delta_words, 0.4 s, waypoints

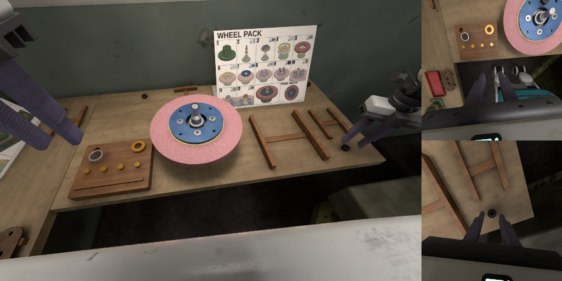R 503 431 309, 0 100 0, 93 0 -36, 40. L -231 180 137, 0 100 -1, 98 0 21, 35. Base. Head -5 54. Camera 482, 0 81 59, 100 0 0

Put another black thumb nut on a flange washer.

R right 1 down 34 near 1 L right 0 E500500
